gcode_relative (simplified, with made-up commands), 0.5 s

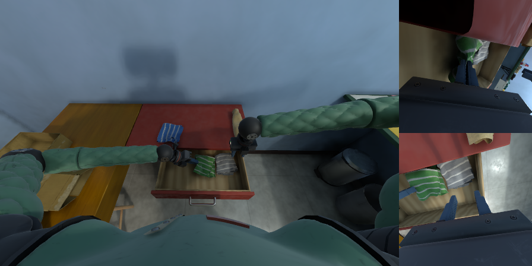R 468 -197 831, 1 0 -100, -1 -100 0, 41. L 487 21 701, 8 -75 -65, 0 -66 75, 3. Base. Head 0 52. Camera 136 -1 1433, 62 0 -79, 0 -100 0

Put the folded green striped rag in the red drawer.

T2 G91 G1 X11.3 Y11.1 Z-19.8 A-1.0 B-1.4 C1.9 S0.0
